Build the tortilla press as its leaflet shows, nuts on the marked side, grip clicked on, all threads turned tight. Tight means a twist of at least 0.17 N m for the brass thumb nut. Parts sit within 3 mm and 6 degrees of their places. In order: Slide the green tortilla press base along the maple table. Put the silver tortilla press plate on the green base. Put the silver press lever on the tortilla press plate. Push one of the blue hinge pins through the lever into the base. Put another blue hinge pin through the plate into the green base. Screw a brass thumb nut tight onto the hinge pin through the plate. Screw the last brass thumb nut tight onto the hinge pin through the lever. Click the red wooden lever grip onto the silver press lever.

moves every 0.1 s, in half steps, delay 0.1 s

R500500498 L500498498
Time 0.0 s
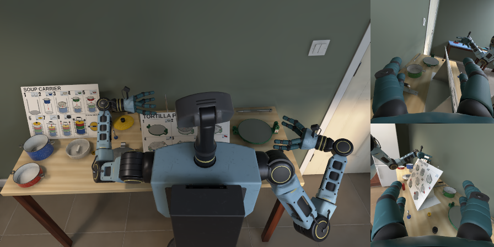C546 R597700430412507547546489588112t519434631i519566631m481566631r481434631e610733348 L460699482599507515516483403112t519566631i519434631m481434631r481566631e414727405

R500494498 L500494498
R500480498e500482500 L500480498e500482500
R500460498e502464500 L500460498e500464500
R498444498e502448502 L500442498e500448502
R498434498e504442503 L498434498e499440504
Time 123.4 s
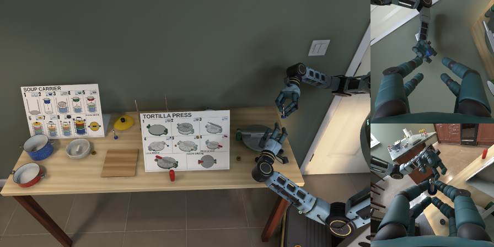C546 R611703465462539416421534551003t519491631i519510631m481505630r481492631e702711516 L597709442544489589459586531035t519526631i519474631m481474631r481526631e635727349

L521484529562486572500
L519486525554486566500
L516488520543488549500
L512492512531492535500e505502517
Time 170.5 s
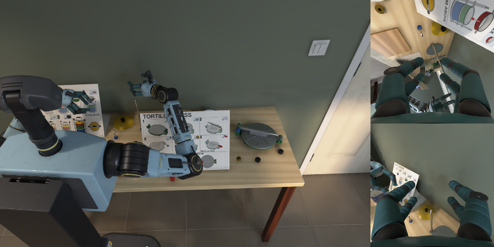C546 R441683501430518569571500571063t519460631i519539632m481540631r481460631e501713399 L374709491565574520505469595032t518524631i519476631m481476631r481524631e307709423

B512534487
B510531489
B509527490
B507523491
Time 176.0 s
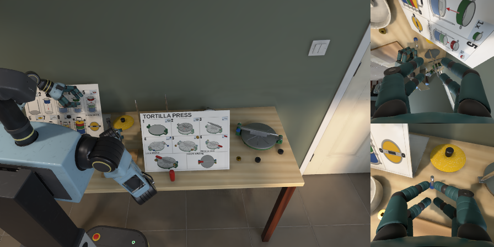C546 R400758484480571568596500528004t519489629i519509628m481508628r481491628e454732385 L360709502566574516511469595032t518524631i519476631m481476631r481524631e288709439

R496542522i500506503
R496532516
R498520510
R498510504
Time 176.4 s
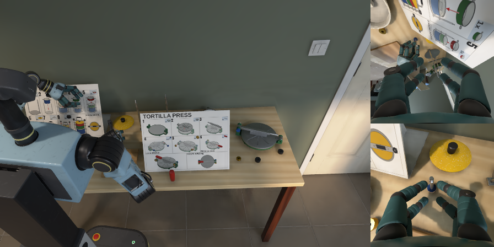C546 R399765488480571568596500529016t519484631i519516631m481516631r481484631e452732387 L360709502566574516511469595032t518524631i519476631m481476631r481524631e288709439

hold
hold
hold
hold
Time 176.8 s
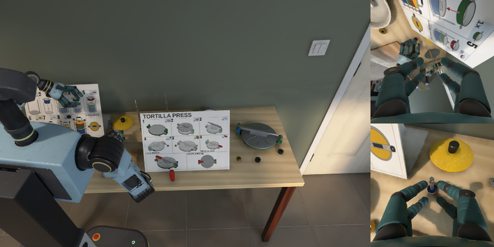C546 R399766489480571568596500529017t519484631i519516631m481516631r481484631e452732388 L360709502566574516511469595032t518524631i519476631m481476631r481524631e288709439

Rr500499501
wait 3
R502504500m500500501
hold
Rr500498501
R500506500
hold
hold
Rt500505500i500494500m500495500r500504501
Rr500505500
Rt500506500m500494500r500505500
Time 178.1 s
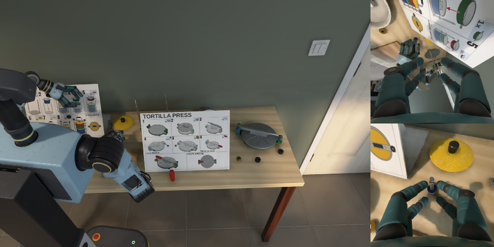C546 R399765489480571568596500529013t519486631i519514631m481516632r481484631e452732388 L361709502566574517511469594032t518524631i519476631m481476631r481524631e288709439

Rt500506500i500494500m500494500r500506500
R502506500t500506500i500494500m500494500r500506500
Rt500500499i500499499m500494499r500506499
Rm500493499r500507499
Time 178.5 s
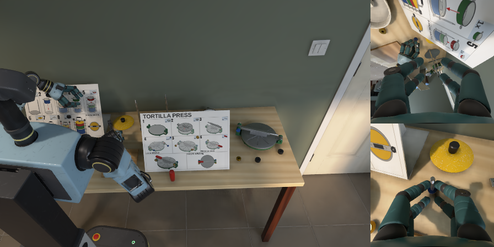C546 R399765489480571568596500529005t519490632i519511632m481511632r481489632e452732388 L360709502566574517511469595032t518524631i519476631m481476631r481524631e288709439

Rt500502499i500496498m500495499r500505499
Rt500507498i500491497m500494497r500504498
R500506498500500502500t500511497i500486495m500491496r500508496
Rt500511496i500485494m500489495r500509495
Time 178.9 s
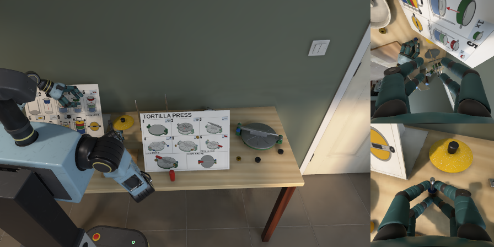C546 R399766489480571568596499529004t519491631i519510632m481508631r481494630e452732388 L361709502566574516511469595032t518524631i519476631m481476631r481524631e288709439

R500502498
R500496498t500509496m500491496e506496506
R500484498
R500468498m500490495
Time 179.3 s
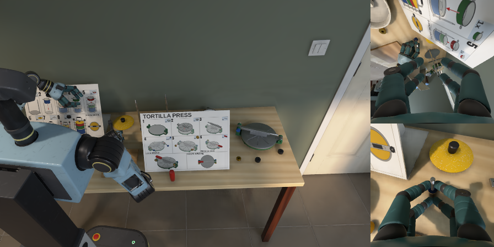C546 R399766489480571568596500529003t519492631i519510632m481507630r481495630e452732388 L360709502566574516511469595032t518524631i519476631m481476631r481524631e288709439

R500452498t500507497i500489496m500493497r500504498
R500446496t500505498i500492497m500496498r500501499
R500452498m500497499
R500462498i500491497r500502499
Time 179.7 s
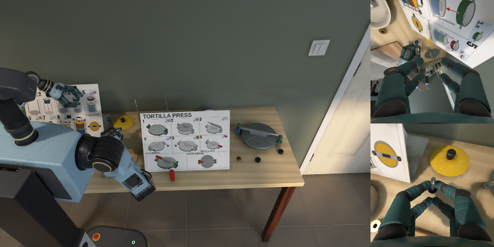C546 R399759489479571568596500529003t519492631i519511632m481507630r481494630e453731389 L360709502566574516511469595032t518524631i519476631m481476631r481524631e288708439

hold
R500486498
hold
hold
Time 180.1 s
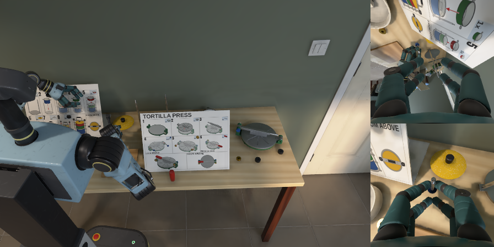C546 R399755489479571568596500529004t519491631i519511632m481507630r481494630e453731390 L360709502566574516511469595032t518524631i519476631m481476631r481524631e288708439

hold
R502500498
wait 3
R502500498
hold
hold
R504486494500496502500 L508496492496500494500t500502500i500498500m500498500r500502500
R510468490500490506500 L516490486490500486500
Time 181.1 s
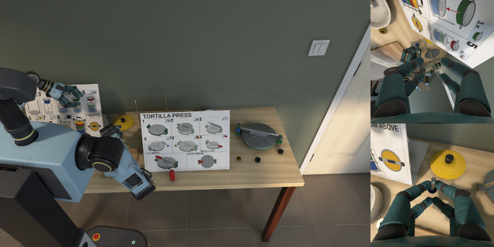C546 R399755489479571568596500529004t519491631i519511632m481507630r481494630e453731390 L360709502566574516511469595032t518524631i519476631m481476631r481524631e288708439

R520436482498478512500e556482507 L535482475481500470500
R531404475498466520500e580470510 L553474465469500453500
R539372467497454526500i500489496m500495498r500504499e600458514 L571466453457500437500
R543348459499446532500t500506498i500488495m500494498r500505498e606446514 L583462446445502429500
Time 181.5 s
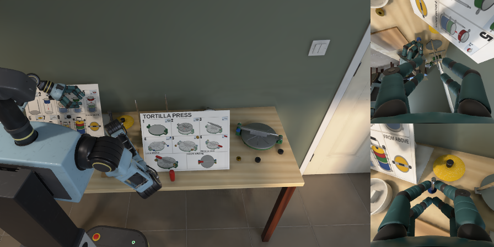C546 R402745486467570564592507540004t519491631i519511632m481507630r481494630e459729390 L366706498577563509506479597036t518526631i519474631m481474631r481526631e290711438

R545332455501440536500i500487494m500493497r500506497e600442516 L589460440440508423500
R545326453501438538500t500508497i500486494m500492497r500507497 L591458438436512423500
R547324453503438540500i500486494m500491496r500508497 L593456438433518425500
R547326455503440540500t500510496i500485494r500508496 L593458440431522427500
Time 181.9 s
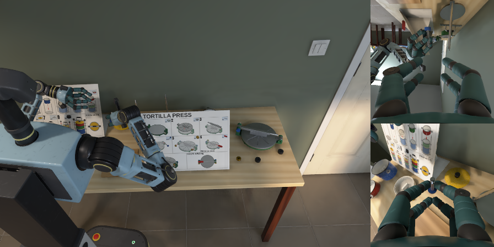C546 R408720480438561549573522565003t519491632i519510632m481506630r481494630e475721392 L381699489596527491507508599036t518526631i519474631m481474631r481526631e300720433

R543336457505444540500 L587460442435526433500
R539354461505450536500 L579464448443526441500
R529386469505462528500 L561472459457522455500
R518420478504472520500 L541480471471516469500
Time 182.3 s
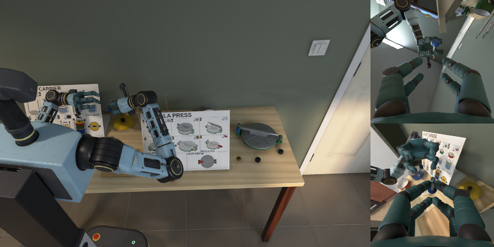C546 R415696473416546529546533583003t519491632i519510632m481506630r481494630e481715397 L394692480596487475528535589036t518526631i519474631m481474631r481526631e314726428

R508454486 L522488482484510482500
R502476492 L510494490492506490500
R500488496500496504500
Rt500508497i500487494m500493497r500507497
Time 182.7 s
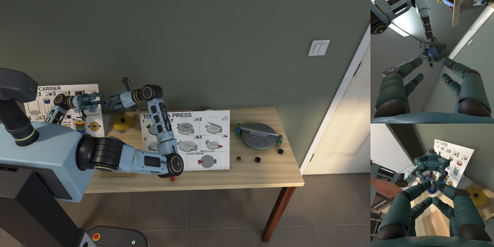C546 R416688471411540521536534587003t519491632i519510632m481506630r481494630e481713401 L399690477592474472537540584036t518526631i519474631m481474631r481526631e321728425

Rt500505498i500490496m500496498r500503499
Ri500491496m500497498r500502499
Rm500497499
hold
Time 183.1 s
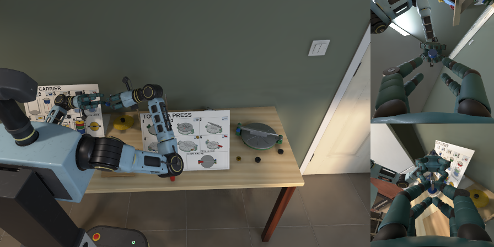C546 R417687471410539521535535587003t519491632i519510632m481506630r481493630e481713401 L399690477592474471538540584036t518526631i519474631m481474631r481526631e321728425

hold
hold
hold
R494498498 L496498498
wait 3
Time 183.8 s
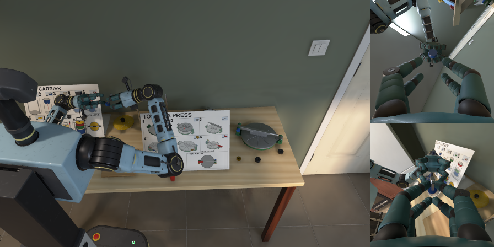C546 R416687471410539521535535587003t519491632i519510632m481506631r481493630e481713401 L399690477592474471537540584036t518526631i519474631m481474631r481526631e321728425

hold
L500498496
L504498494500498498500
L512496490500498496500
L520496488500496494500
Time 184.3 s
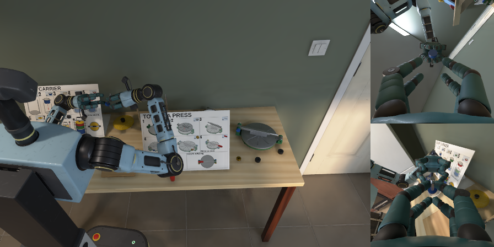C546 R416687471410539521535535587003t519491632i519510632m481506631r481493630e481713401 L399690477592473472537540584036t518526631i519474631m481474631r481526631e321728425

L528494487500494492500
L534492485500494492500
L534490485500496492500
L530490487
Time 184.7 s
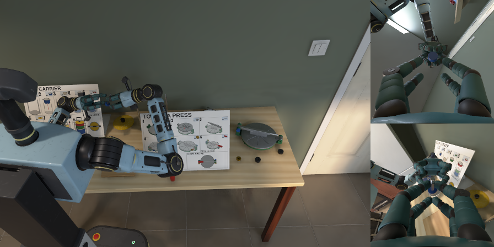C546 R416687471410539521535535587003t519491632i519510632m481506631r481493630e481713401 L404689475592470474537538585036t518526631i519474631m481474631r481526631e324729423

L524492490
L516494492
L508496494500498500500
L502498496
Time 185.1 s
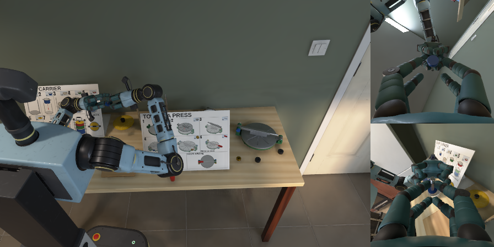C546 R416687471410539521535535587003t519491632i519510632m481506631r481493630e481713401 L408688474591468474537538585036t518526631i519474631m481474631r481526631e327729422

hold
hold
Lt500496500i500505500m500505500r500495500
hold
Lt500496500r500495500
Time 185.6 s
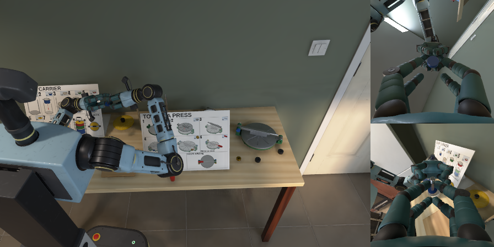C546 R416687471410539521535535587003t519491632i519510632m481506631r481493630e481713401 L408688474592468475536538585033t518525631i519476631m481476631r481524631e327729421

Lt500496500i500505500m500505500r500495500
Lt500496500i500505500m500505500r500495500
Lt500496500r500495500
Lt500496500i500505500m500505500r500495500
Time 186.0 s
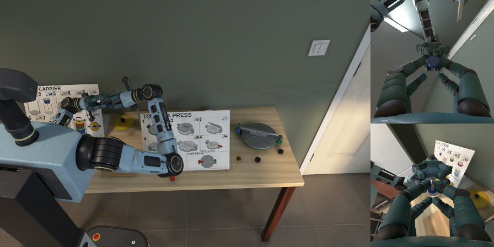C546 R416687471410539521535535587003t519491632i519510632m481506631r481493630e481713401 L408688474592468475536538585022t518520631i519482631m481481631r481518631e327729421

Lt500496500i500505500m500505500r500495500
Lt500501500i500499500r500495500
Li500499500m500505500r500495500
Lm500505500r500495500
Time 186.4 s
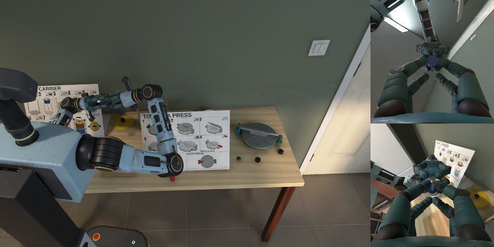C546 R416687471410539521535535587003t519491632i519510632m481506631r481493630e481713401 L408688474592468475536538585020t518519631i519482632m481486631r481513631e327729421

Lr500495500
Lm500505500r500495500
Lm500505500r500495500
Lm500505500r500496500
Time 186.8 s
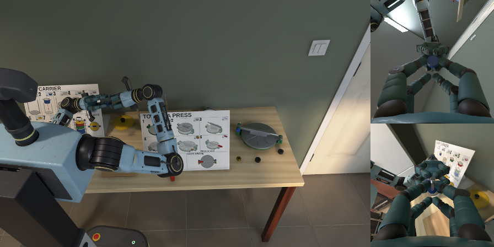C546 R416687471410539521535535587003t519491632i519510632m481506631r481493630e481713401 L408688474592468475536538585022t518520631i519482631m481491631r481508631e327729421

Lt500495499i500509497m500507497r500493497
Lt500484494i500525489m500522487r500477486
Lt500501500i500502500m500503500r500498499
Lt500490496i500515494m500516492r500483491
Lt500480491i500529484m500530480r500470480
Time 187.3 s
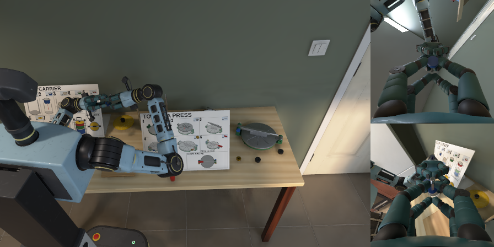C546 R416687471410539521535535587003t519491632i519510632m481506631r481493630e481713401 L408688474592468475536538585017t518518630i519485631m481494631r481505631e327729421

Lt500472485i500539473m500539468r500461468
hold
Lt500474487
Lt500475487
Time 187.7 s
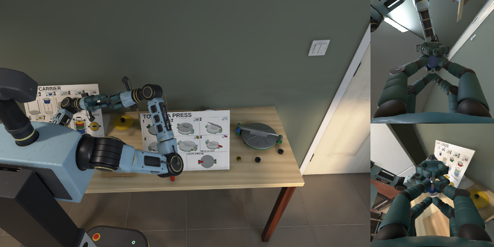C546 R416687471410539521535535587003t519491632i519510632m481506631r481493630e481713401 L408688474592468475536538585015t518516629i519485631m481495631r481504631e327729421

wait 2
Rt500503499i500496498m500498499r500501499
Rt500501500i500501500m500499500r500499500
Rt500498500i500502500m500502500r500498500
Rt500495500i500504500m500505500r500496500
Rt500489499i500509499m500511500r500490500
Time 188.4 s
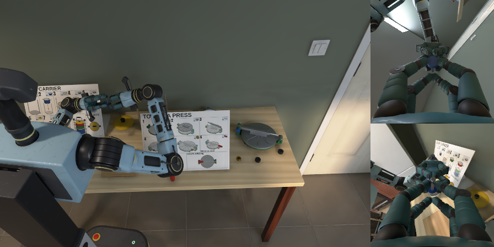C546 R416687471410539521535535587006t519490632i519512632m481507631r481492630e481713401 L408688474592468475536538585015t518516629i519485631m481495631r481504631e327729421

Rt500486499i500512499m500515500r500487501
Rt500490499i500509499
Rt500495500r500492501
hold
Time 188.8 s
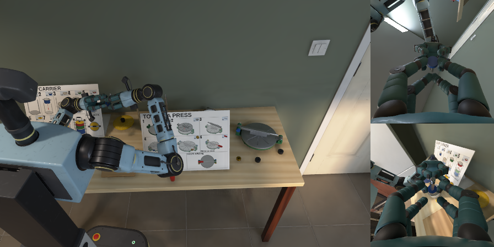C546 R416687471410539521535535587029t519477631i519522632m481519631r481481631e481713401 L408688474592468475536538585015t518516629i519485631m481495631r481504631e327729421

hold
Rt500501500
hold
R498498496i500499500
R502498496
R510494494
R520490492
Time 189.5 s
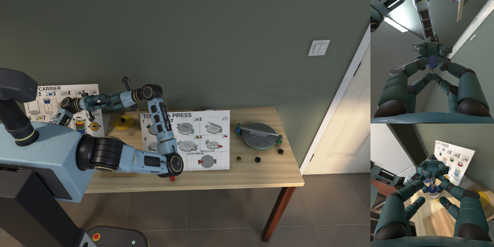C546 R416687471410539521535535587030t519477631i519523631m481523631r481477631e481713401 L408688474592468475536538585015t518516629i519485631m481495631r481504631e327729421

R534482489
R550476485 Lt501476488i500539472
R556472483
R550476485e512490494
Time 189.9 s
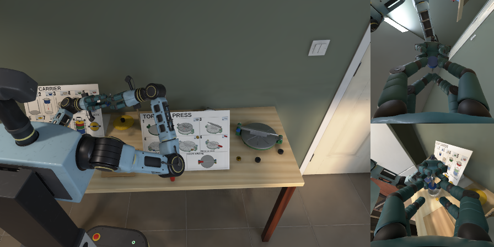C546 R421685470410539521535535587030t519477631i519523631m481523631r481477631e483712400 L408688474592468475536538585015t518516629i519485631m481495631r481504631e327729421

R534482489
hold
hold
R500498498
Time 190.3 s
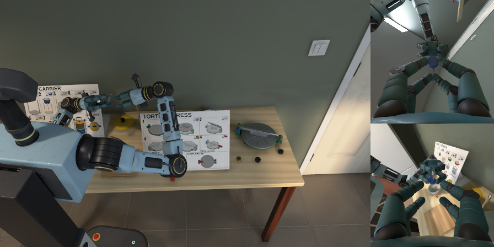C546 R428682468410539521535535587030t519477631i519523631m481523631r481477631e485710399 L408688474592468475536538585015t519516629i519485630m481495631r481504631e327729421

hold
hold
R498510492502500500500t500498500i500502500m500502501r500498500
R494526486506498498500
R487556474510498498500m500502500
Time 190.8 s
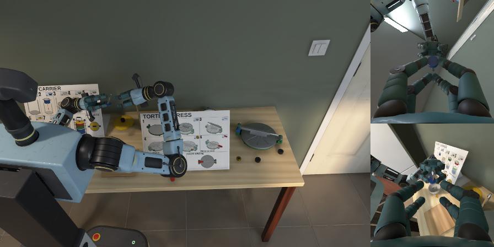C546 R429682468410539521535535587030t519477631i519523631m481523631r481477631e485710398 L408688474592468475536538585015t519516629i519485630m481495631r481504631e327729421

R475582463512496498500
R455608449516494498500
R435620441518494498500
R415626438518494498500
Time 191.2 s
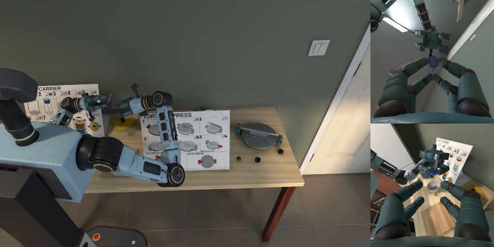C546 R426693463410538522534529589034t519475631i519525631m481525631r481475631e482716389 L408688474592468475536538585015t519516629i519485630m481495631r481504631e327729421

R401624442518494498500
R389622452516494498500
R383618464516494498500e431530437
R380620480518494498500e431528457
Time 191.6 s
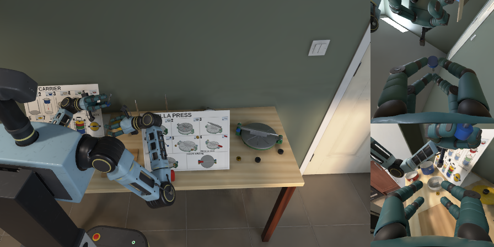C546 R411713455409536523531520593034t519475631i519525631m481525631r481475631e472724373 L408688474592468475536538585015t519516629i519485630m481495631r481504631e327729422

R382620494518494498500e430528479
R388624514518494496500e432528503
R395624532518494496500
R411620548518496496500
